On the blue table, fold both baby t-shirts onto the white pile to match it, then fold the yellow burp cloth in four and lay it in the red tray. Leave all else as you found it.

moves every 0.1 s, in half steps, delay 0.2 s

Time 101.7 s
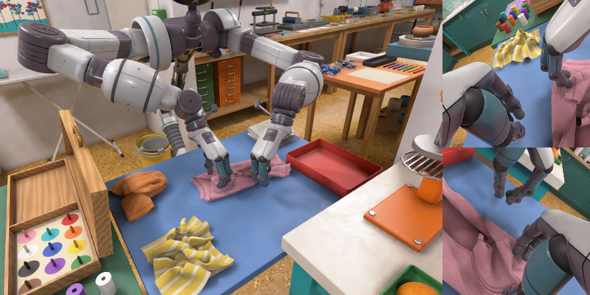C530 R490635436500600500556500417057t521519653i530597655m506597654e371531459 L528625423500600499552500585005t521455653i530429655m506429654e588577548

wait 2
R500502500
R500504500
R500504500
R500504500
R500504500
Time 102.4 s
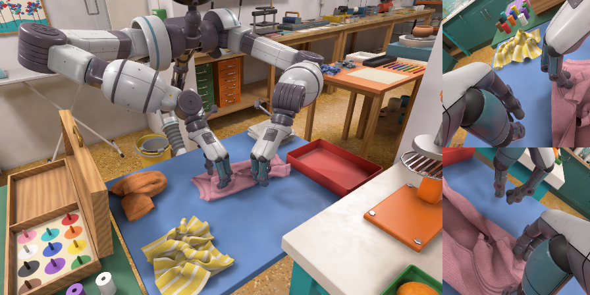C530 R490636436500600500556500417057t521519653i530597655m506597654e371531459 L528625423500600499552500585006t521455653i530429655m506429654e588577548

R500504500
R500504500
R500504500
R500504500
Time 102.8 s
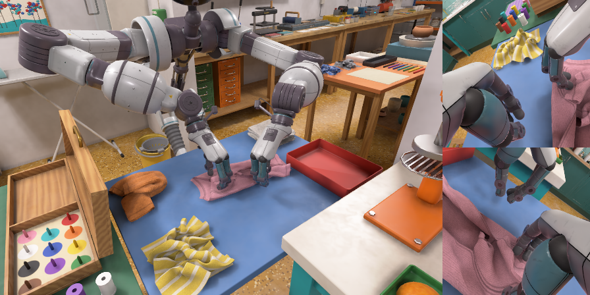C530 R490636436500600500556500417057t521519653i530597655m506597654e371531458 L528625423500600499552500585006t521455653i530429655m506429654e588577548

hold
hold
hold
hold
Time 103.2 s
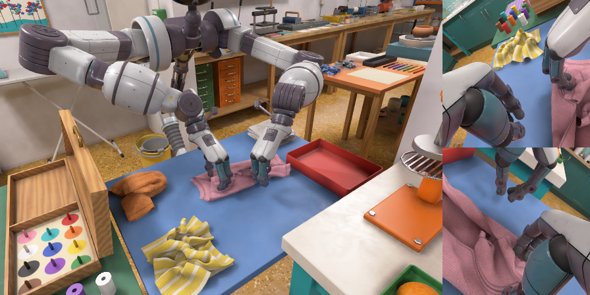C530 R490637436500600500556500417057t521519653i530597655m506597654e371532458 L528625423500600499552500585006t521455653i530429655m506429654e588577548

R497502500
R494502501500502500500
R490504500500506500500
R487504501500508500500
R483504503502508501500
R483504503502508501500
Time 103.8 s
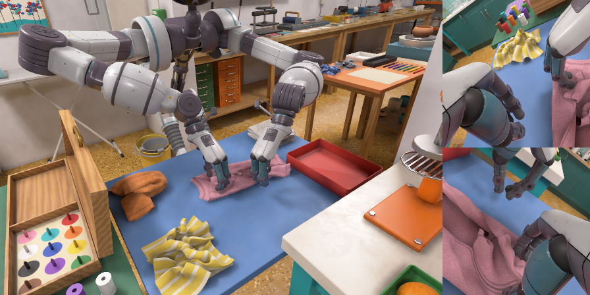C530 R488638436500600500554500416057t521519653i530597655m506597654e371532458 L528625423500600499552500585006t521455653i530429655m506429654e588577548

R483504503500508500500
R482504502499510502500
R482504502499510502500
R484504501500508500500
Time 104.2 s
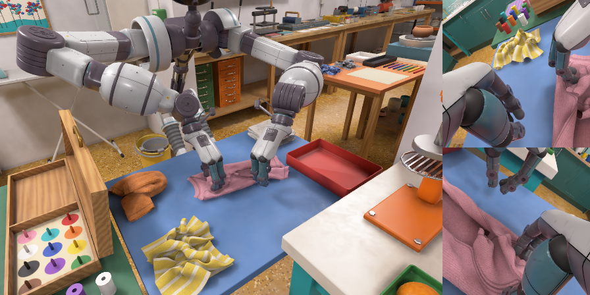C530 R485638437500600500548500413057t521519653i530597655m506597654e368533459 L528625423500600499552500585006t521455653i530429655m506429654e588577548

R484504501500506500500
R487504501502506501500
R492504501i500501500
hold
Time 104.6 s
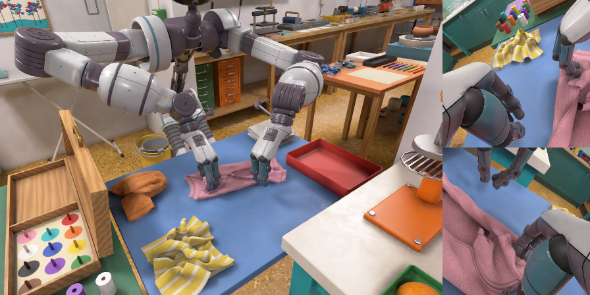C530 R482638437500600500543500410057t521519653i530597655m506597654e366534460 L528625423500600499552500585006t521455653i530429655m506429654e588577548

hold
R498504499
Rm500501501
Lt506498500i500493501m500499500
Rt500499501 Lt534485496i501465503m499481506
Lt556465481i504426490m499443506
Ri500499500 Lt555447462i506414473m500410490
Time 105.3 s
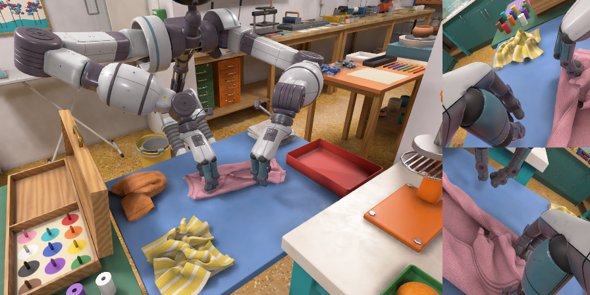C530 R481638437500600500543500409058t521519653i530598655m506597655e365534460 L528625423500600499552500585006t522455653i530428655m506428655e588577548

Lt527438448i506430463m501407468
Lt498448454i504464473
Lt488469472i502486486
Rt500500499m499500500 Lt491489492i499501501m501495495
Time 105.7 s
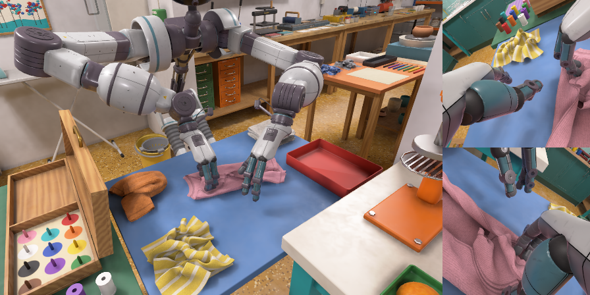C530 R481638437500600500543500409058t521518654i530597655m506597655e365534460 L528625423500600499552500585045t587404619i536337634m505340649e588577548

Lt499508507i492527523m500526518
Lt493526516i487568537m499584523
Lt480543515i491600528m501621484
Lt464553503i496586510m503599449
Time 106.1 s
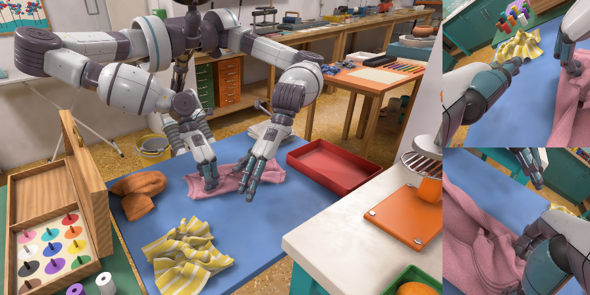C530 R481638437500600500543500409058t521519653i530597655m505597655e365534460 L528625423500600499552500585030t576376595i535331628m506320635e588577548

Rm500501500 Lt465545493i500548498m503547446
Lt475531494
Lt487514494m500503491
Lt494502495i501504499m500500494
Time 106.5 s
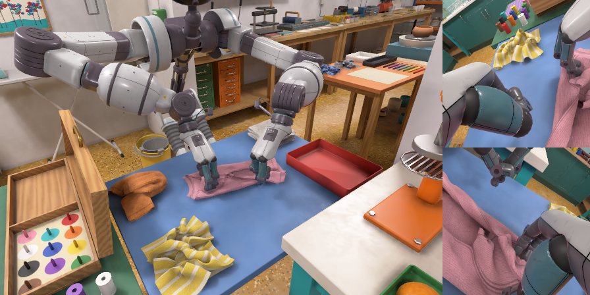C530 R481638437500600500543500410058t521518653i530597655m505597654e365534460 L528625423500600499552500585000t544430606i525433656m508444605e588577548

Ri499500500 L497502500502502501500t498501498i500505499
L492508504502508501500t498501498i500504499
L487512508500512500500t498501498
Rm501500500 L484514508500514500500i500502499
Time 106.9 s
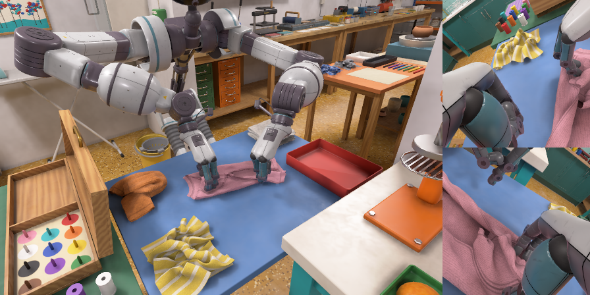C530 R481638437500600500543500409058t521519653i530597655m505597654e365534460 L528625423500600500553500585000t532445602i525437655m508445594e588577548

Rm501500501 L483512510500514500500t499500499
L483514510500514500500i500501500
Rt500500501i501500501 L483514510502516501500
L484514513502518501500
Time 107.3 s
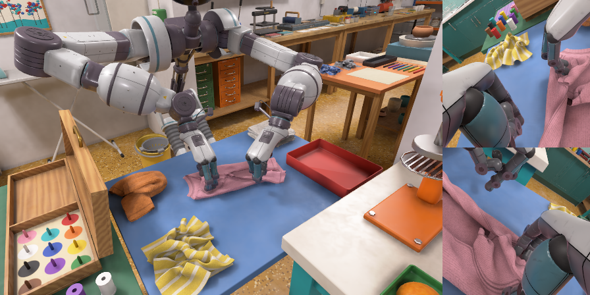C530 R481638437500600500542500409058t521519653i529597654m506597654e365534460 L524628425500600500561500580000t530446600i526440653m508445593e587579548

Ri501500500 L485514514500516500500
L484516516500514500500i500501500
L483516517502514501500e498506499
Rm499501500 L483514517502514501500
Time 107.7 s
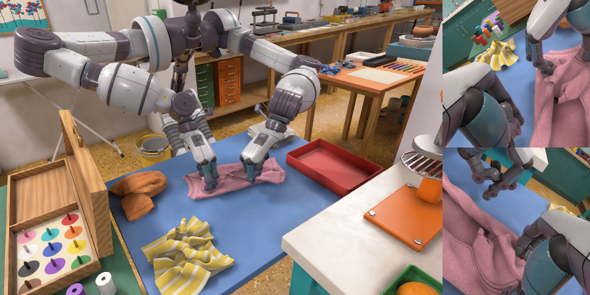C530 R481638437500600500542500409058t521519654i530597655m506597655e365534460 L521631428500600500570500572000t529446600i526440654m508445593e586582548

Rt500500499 L486510520500514500500
L485506524500516500500
L489502529500516500500
Ri500501500 L497502532502516501500
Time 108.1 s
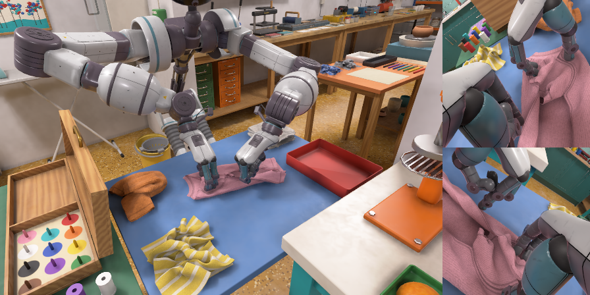C530 R481638437500600500542500409058t522519654i530597655m506597655e365534460 L518634432500600500577500564000t529446600i526440654m508445593e586584548

L505502528502514501500
L512502521502514501500
L518502515500514500500
L525504513500512500500
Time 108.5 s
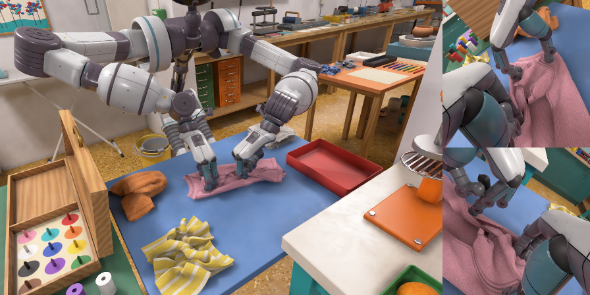C530 R481638437500600500542500409058t522519653i530597655m506597655e365534460 L517634438500600500584500555000t529446600i526440654m508445593e588585551

Ri499500500 L530502514503512500500e510494510
Rt499501500 L531500515503512500500
L531500512500510500500
L531502512500508500500
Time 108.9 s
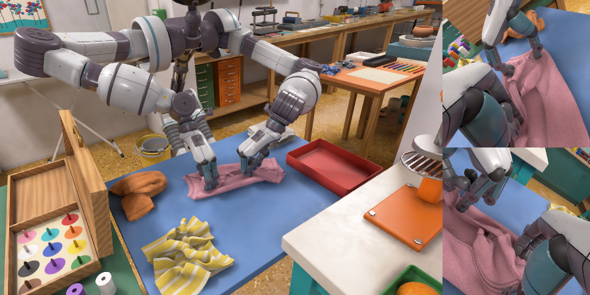C530 R481638437500600500542500409058t522519653i530597655m506597654e365534460 L521635442500600500589500546000t529446600i526440654m508445593e590586553

L530500509
Rt500500501i501500500 L530500509502502501500
L531502507
L531502505
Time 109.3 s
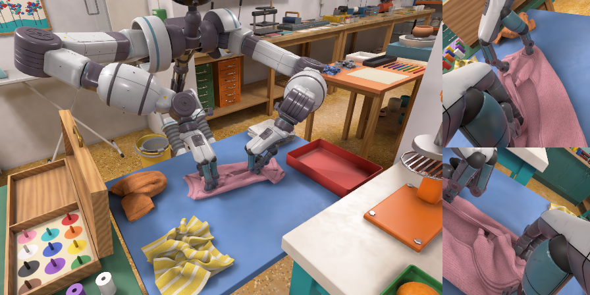C530 R481638437500600500543500409057t521519653i529597655m505597654e365534460 L528634444500600500591500541000t529446600i526440654m508445593e592586556

Rm501501500 L530500506
L529500508e512492514
Rt501499500 L529502511
L530502514
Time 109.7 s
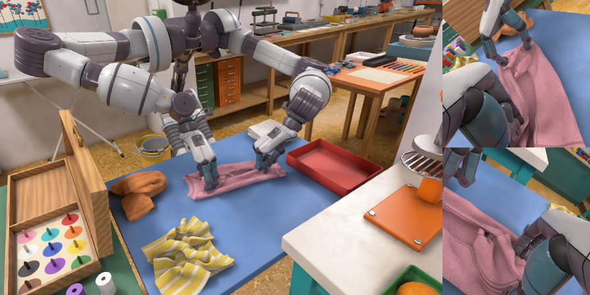C530 R481638437500600500542500409057t521519654i530597655m506597654e365534460 L535634446500600500591500541000t529446600i526440654m508445593e594586559

Rt500499499 L530502516
L530500516
Rm499500500 L527500514
L517500510
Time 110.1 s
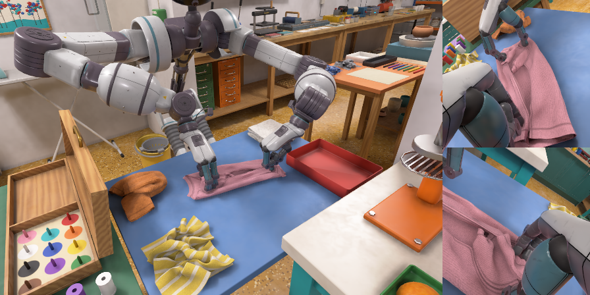C530 R481638437500600500542500409058t521519654i530597655m506598654e365534460 L541635449500600500591500541000t529446600i526440654m508445593e597586563

L511498505
Ri499500500m500500501 L505494503
L502488504
L502482504
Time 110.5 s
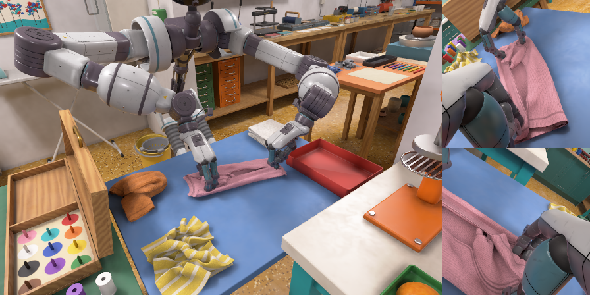C530 R481638437500600500542500409058t521518653i530597655m506597654e365534460 L545634451499600500591500541000t529446600i526440654m508445593e599586566

L500476503
L500472503e507480500
L498470503i500502499
L499470504
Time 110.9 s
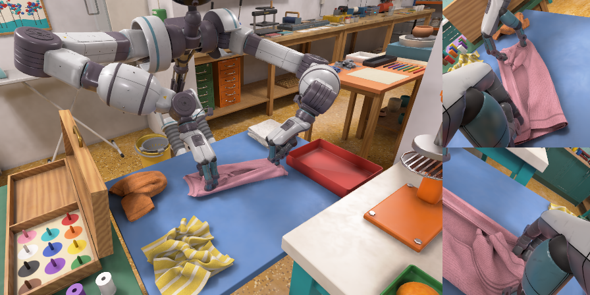C530 R481638437500600500543500410058t521518653i530597655m506597655e365534460 L545630452500600500591500541000t529446600i526439654m508445593e600584566

L499478504
Rt501500501
Li500501500
Rm499501500 L501500498
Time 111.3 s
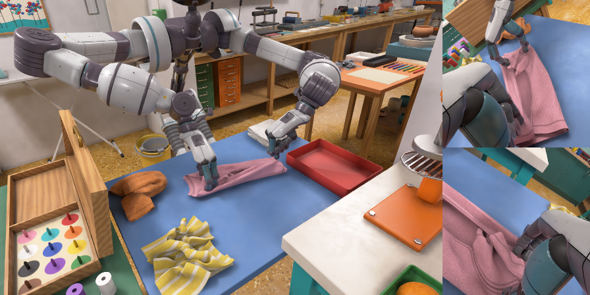C530 R481638437500600500543500410058t521518653i530597655m506597655e365534460 L545625453500600500591500541000t529446600i526440654m508445593e601581566

Ri500501500
L500502497502500497500i501503499
Rm500501500 L495508497503500492500
R498504499500502500500 L487512494505500489500i501504499
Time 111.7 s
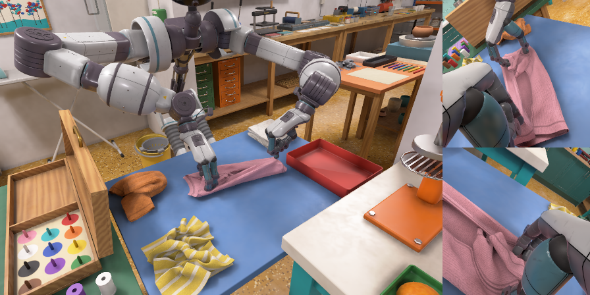C530 R481638437500600500543500410058t522519654i530597655m505597655e365534460 L544624453500600500591500541000t529446600i526439654m508445593e601581566

Rt500500499 L481512492509502487500
L480508491509502487500i500503499
Ri501500500 L478506489508500486500
L480502491506500487500
